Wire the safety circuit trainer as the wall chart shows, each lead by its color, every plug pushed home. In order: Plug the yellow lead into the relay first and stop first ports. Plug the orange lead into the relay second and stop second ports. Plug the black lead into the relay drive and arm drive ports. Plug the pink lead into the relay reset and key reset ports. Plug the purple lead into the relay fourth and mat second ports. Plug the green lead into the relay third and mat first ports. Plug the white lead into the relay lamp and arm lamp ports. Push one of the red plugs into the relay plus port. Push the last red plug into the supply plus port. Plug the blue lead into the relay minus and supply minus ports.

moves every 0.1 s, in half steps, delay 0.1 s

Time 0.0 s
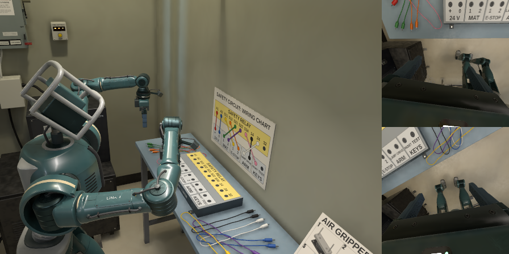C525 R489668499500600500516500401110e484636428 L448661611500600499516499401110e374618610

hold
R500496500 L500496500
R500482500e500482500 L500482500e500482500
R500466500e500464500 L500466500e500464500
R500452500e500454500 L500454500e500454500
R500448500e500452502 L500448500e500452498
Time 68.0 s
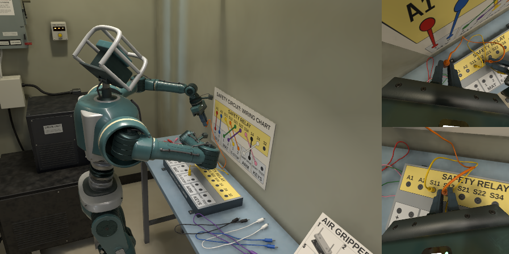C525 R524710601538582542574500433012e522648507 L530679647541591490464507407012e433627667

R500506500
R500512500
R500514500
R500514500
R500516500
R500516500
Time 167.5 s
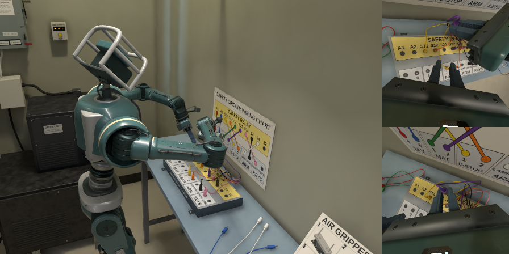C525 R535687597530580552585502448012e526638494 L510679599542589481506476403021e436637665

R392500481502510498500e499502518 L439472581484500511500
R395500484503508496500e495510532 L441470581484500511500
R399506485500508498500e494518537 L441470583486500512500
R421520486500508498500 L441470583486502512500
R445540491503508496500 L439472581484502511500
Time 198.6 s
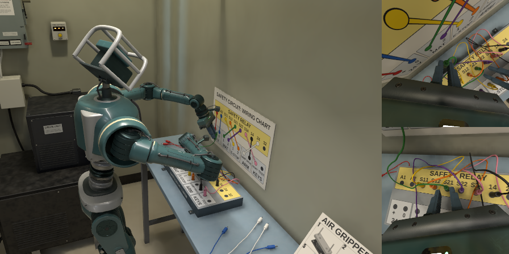C525 R525704587541581542568504427021e523652493 L541685618549587491457514411012e446635659

R494412475501498518500 L457514444490482490500
R500426455501498518500 L426504461491484492500
R506444432501498518500 L403502473493486495500
R511458413503500519500 L394498478495488495500e435502534
R515466403503500519500 L390498477495488495500
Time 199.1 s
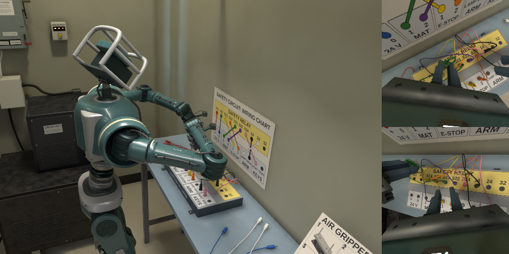C525 R524684575526586544567517428021e525641480 L524687606557582492472510404012e440639662

R517470399501498518500 L392500477493488495500
R517472399501498520500e463476394 L396504480493488495500
R517472401501498520500e456474399 L416516483495488495500
R517470399501500518500 L435534487495486495500
R517472399503500519500 L463554492495488495500
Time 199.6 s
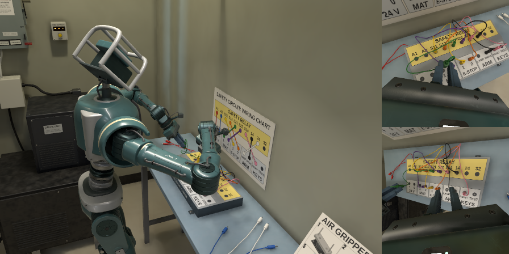C525 R528675548510588546564530429021e517635451 L498689601562578494484506401012e425642668

R517472399503498519500 L486570498495488495500
R517472399501498520500 L498574502494488497500
R517472399501498520500 L504568503495490495500e495532491
R517472399501498518500 L509552506497494495500e499522492
R517472399501500518500 L513534506498496498500
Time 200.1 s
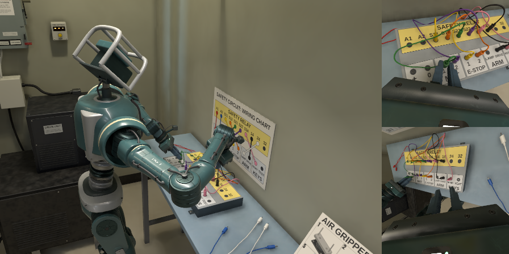C525 R533667521494588548558542430021e502631431 L496706600566575497495501400012e420652666

R515472403501500518500 L513518506
R513476411501498516500 L511508504
R512482433500498514500
R507488457498500510500
R504494478
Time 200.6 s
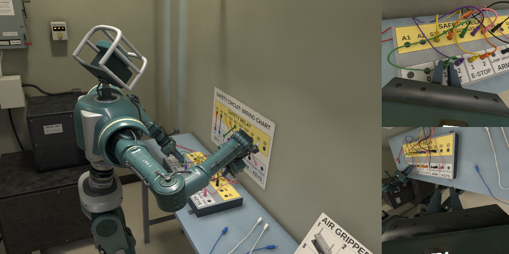C525 R536661499481585549552551432021e492629423 L498710601567575498496500400012e421655665

hold
hold
hold
hold
L500500502500492500500
L500500502500484500500
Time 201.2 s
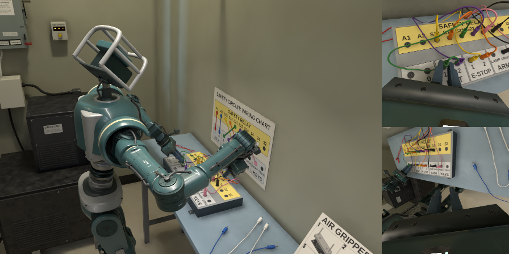C525 R536660497480585549551551431021e491628423 L498710601567575498497501400012e421655665

L500500500500476500500
L500500498500468500500
L500500498500466500500
L500498500500466500500
L500500500502464500500
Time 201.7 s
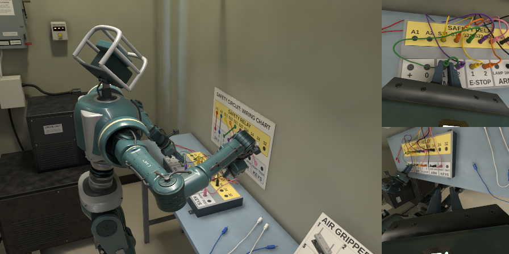C525 R536660497480585549551551431021e491628423 L498709601565575515522500403012e427661661

L500500500502464500500e540526468
L500500498500466500500
L500500500500466500500
L500500500500466500500
L502500500500466498500
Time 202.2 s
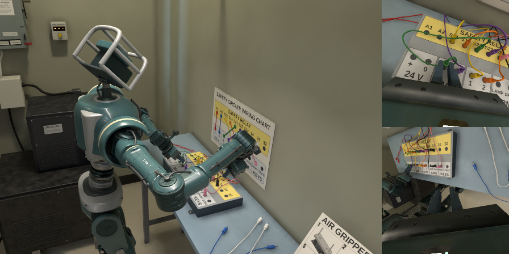C525 R536660497480585548551551431021e491628423 L498709601556575535553500415012e436669652

L500500500500472500500
L500498500502480500500
L500500500502490500500
hold
hold
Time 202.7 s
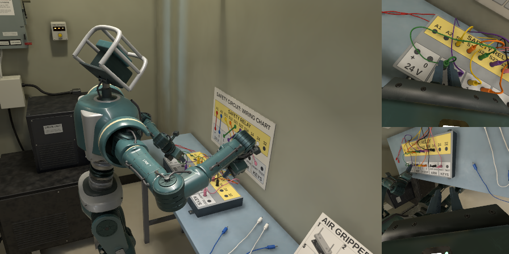C525 R536660497480585549551551431021e491628423 L498709601549574546568501427012e441674645

L500506500
L500512500
L500514500
L500512500
L500514500e500498502
L500516500
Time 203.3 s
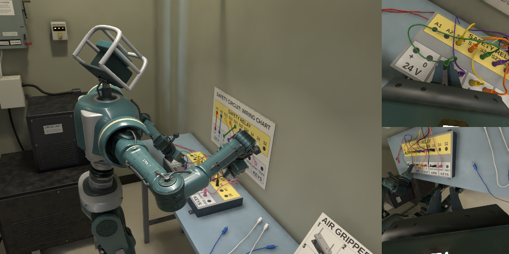C525 R536660497480585549551551431021e491628423 L498712601549574546568501426012e440674645

L500518500498500500500
L500522500
L498522500
L498526498
L498522498
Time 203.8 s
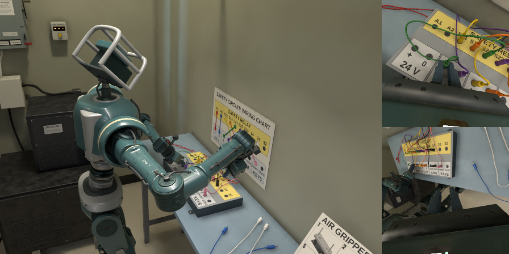C525 R536660497480585549551551431021e491628423 L498715601550574546568500427012e439675645

hold
hold
L498508500497502504515
L498498500497502506509
L500496500497500504500
R500498500
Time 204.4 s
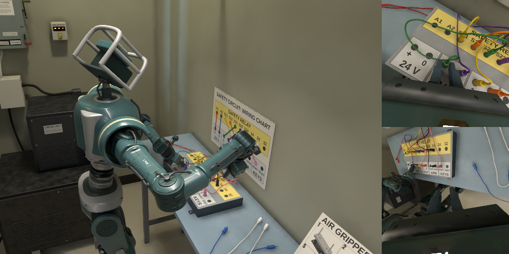C525 R536660497480585548551551431021e491628423 L498716601549574546568501426021e439675645

hold
hold
hold
R502502502502502502500
R507506507503510505500
R513514517502520511500
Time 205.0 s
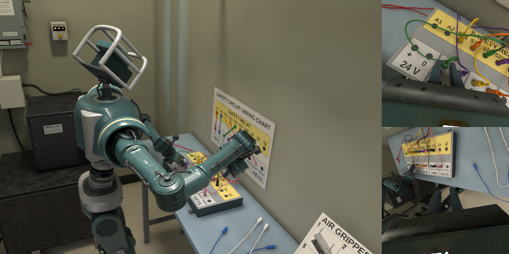C525 R537660497480585549551552431021e491628423 L498715601549575545568500427021e439675645

R520522524504530515500
R527528529506540521500 L500500500
R533534532508550526500
R540542537509560532500e513506508
R546550538510566536500e515504509
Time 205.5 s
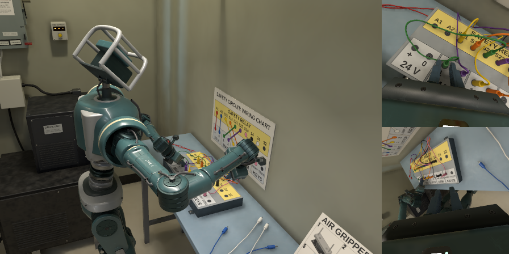C525 R543667504483579558518561423021e494630425 L498715601549575545568501427021e439675645

R551556535509572540500e514508511
R556562530511578544500e514510511
R559568522512582547500
R560574514512584549500
R557582508512584549500
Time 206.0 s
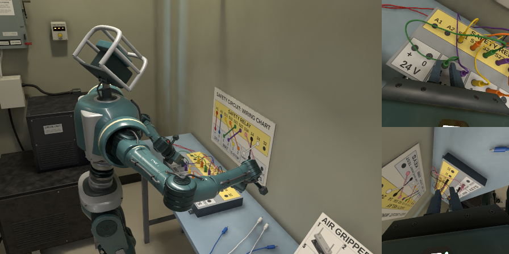C525 R557682513499570572444559442021e498633428 L498715601549575545568500427021e439675645

R557582498512582547500
R553580489515580543500e512510512
R548578482516578539500
R541572475514572535500
R533570471513564531500
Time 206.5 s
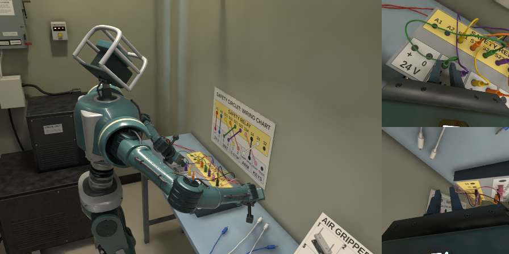C525 R571704512525566571404527509021e502637432 L498715601549575545568500427021e439675645

R529560471512556524500
R523550472511548520500
R518538477508538514500
R511530482507528509500
R508518487503516505500
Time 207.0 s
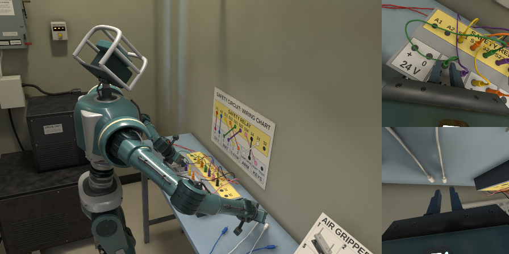C525 R578719504543567561417503556021e504641435 L498715601549575545568500427021e439675645

R503508492502508502500
hold
hold
R502500502
R505504509
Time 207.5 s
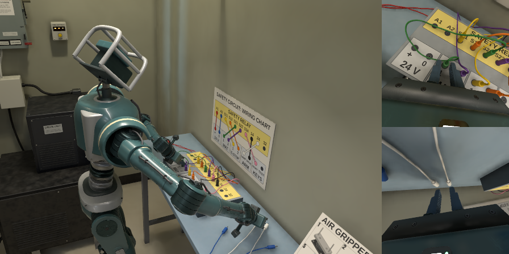C525 R579722503546567558422500562021e504641435 L498715601549575545568500427021e439675645

R507508519500498500500
R509514530
R512518535
R513520533498498500500
R512520524
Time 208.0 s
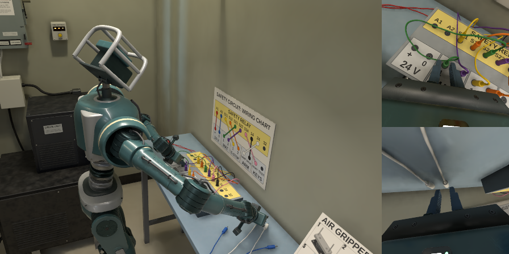C525 R582725509546567559421500561021e507644440 L498715601549575545568501427021e439675645

R509522516
R507522509
R505516507
R503512505
R502506502
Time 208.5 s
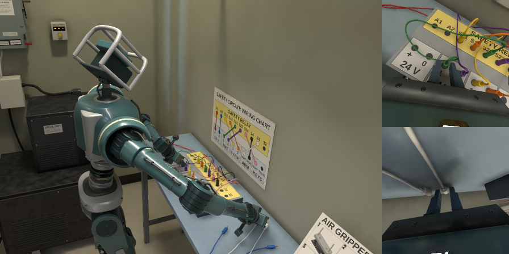C525 R584730513546567559421501561021e510648444 L498715601549575545568500427021e439675645

hold
hold
R500500500500500500478
hold
hold
hold
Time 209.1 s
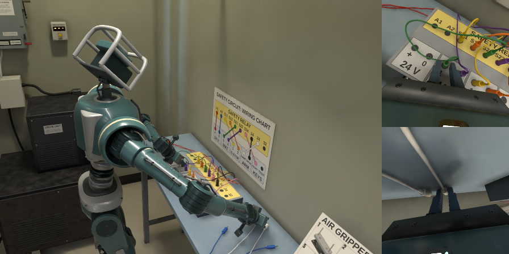C525 R584730513546567559421501561013e510649445 L498715601549575545568500427021e439675645

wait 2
R500494500 L495494495
R500486500 L492484490
R498470498498498498500 L486466485500502500500
R494454497495496495500 L483448481500506500500e516486501
R491436494491492492500 L483430483500510502500e525472508
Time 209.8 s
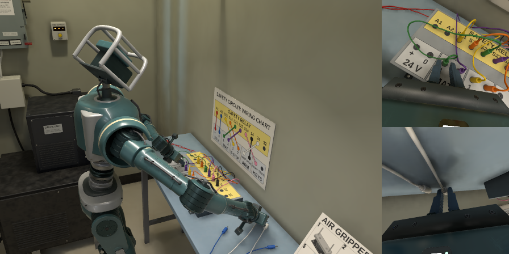C525 R584727513546567558420501561012e510646444 L496711600549575545567500426021e440675644

R489426492490490488500 L486418485497514504515e549428523
R486420489488488486500 L493416481497516504500e565400521
R482412487487486483500e487410482 L500418474499518504500e563400509
R478406484483484481500e476416476 L510428455499518504500e563420487
R476404484481484481500e456450458 L519440434497520504500e567432465
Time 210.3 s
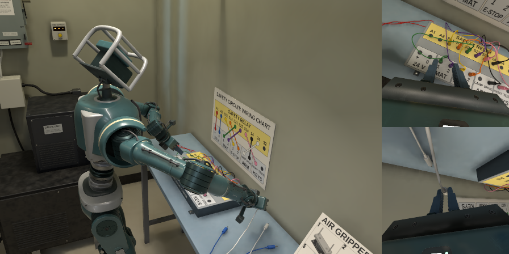C525 R580707510548567556416517552012e509625439 L494690594553576537556501417036e453657648

R477400482481484479500e439494441 L528448420497520504500e572424449
R477396482480482476500e432522436 L534452410497520506500e569414441
R477392480478480476500e438532449 L535454405497522506500e560402433
R477392480477482478500e446528460 L535456405497522504500e552394434
R477394480477482478500 L537454405497522504500e537394429
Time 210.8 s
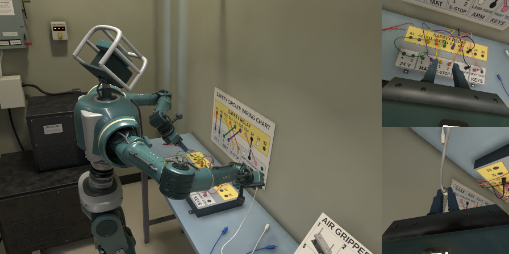C525 R574679505553567552415542532012e494622425 L501676572556579525539502408036e471634634

R477392480478480476500 L537454403497522504500e526412429
R477394480477480478500 L534456406495522503500e519450438
R477394482475482478500 L531456412495522503500e516476444
R477394482475482479500 L529462426498518502500e513486449
R477392480475482479500 L522474445498514502500e508492465
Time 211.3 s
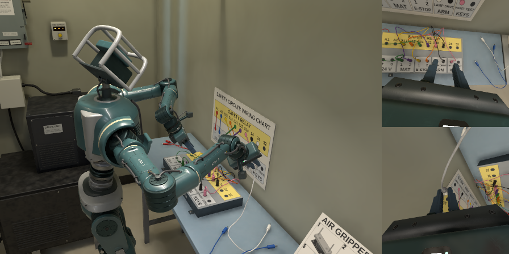C525 R568651500559565548423564507012e485626419 L510664547557581512520501402036e478616616

R477392480475482479500 L512486466e504494478
R477392482475482479500 L504494487498504500500e501498492
R477392482475482479500
R477394482475482479500
R477396482475482479500 L500500500
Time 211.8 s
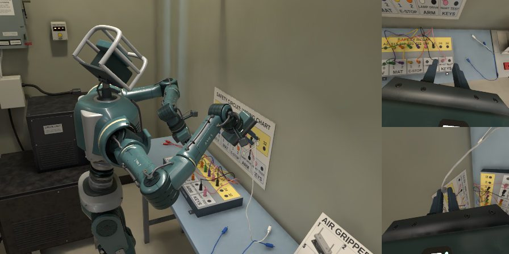C525 R561622495564564543438576479012e485623420 L513660539557582507513500401036e480614611

R477394480473482479500
R477394480473484481500
R477396480475484481500
R477394480473484481500
R477394480473484481500
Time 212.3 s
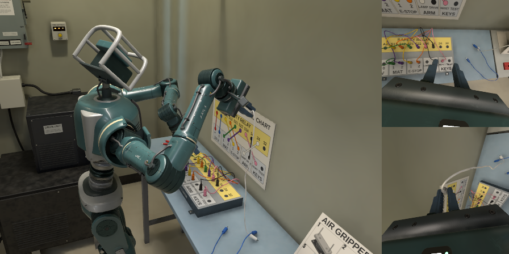C525 R555593489568562539458577452012e488612423 L513660539557582507513500401036e480614611

R477394480473484481500
R477394480473484481500
R479396480473484481500
R479400480474486483500
R481410482476488484500
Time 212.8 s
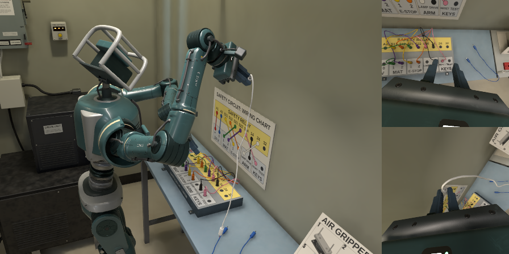C525 R549564484573559535481567428012e491596431 L513660539557582507513500401036e480614611

R484422485480490486500e487448528
R488442488484492489500
R491460492489494492500
R497476495493496495500
hold
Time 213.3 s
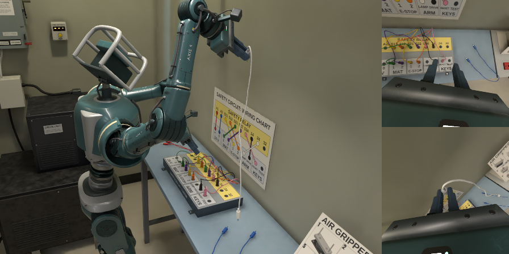C525 R545545480576557533495555417012e488584438 L512660539557582507513500401036e480614611

R500498500
hold
hold
hold
hold
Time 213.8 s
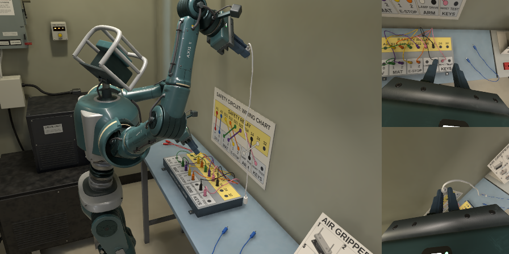C525 R545544480576556532496554416012e488583438 L513660539557582507513500401036e480614611

hold
hold
hold
hold
hold
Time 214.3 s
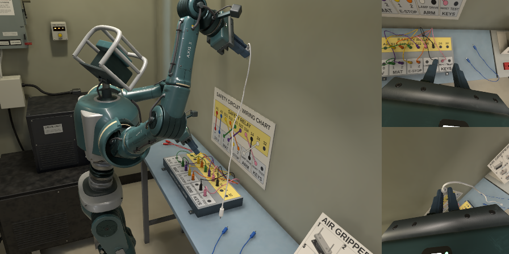C525 R545544480576556532496554416012e488583438 L513660539557582507513500401036e480614611

hold
hold
hold
hold
hold
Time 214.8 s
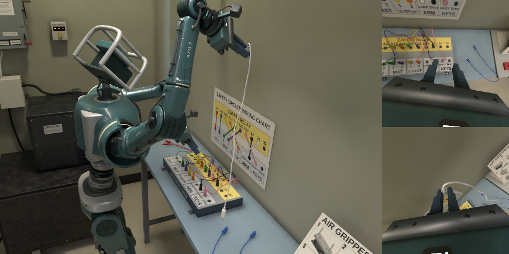C525 R545544480576556532496554416012e488583438 L513660539557582507513500401036e480614611

hold
hold
hold
hold
R499500504498498500500
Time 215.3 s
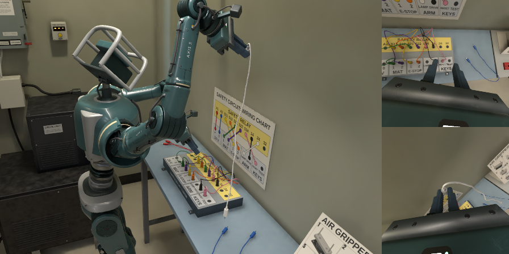C525 R545544480576556532496554416012e488583438 L513660539557582507513500401036e480614611

R496500510496494497500
R493500519494492497500
R492502525494488497500
R488502534492484497500
R487502540490482496500
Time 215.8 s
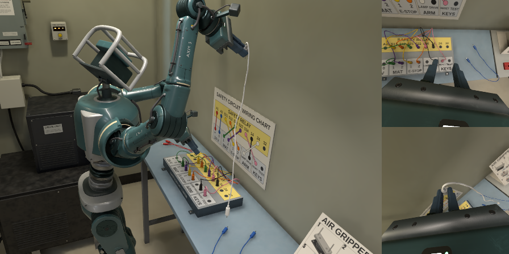C525 R543544483575556535502551414012e489583439 L513660539557582507513500401036e480614611

R484502548487480494500
R482502556485476491500
R479504561485474491500e502492511
R479504565485472491500e502490513
R476502567484470489500e507490515
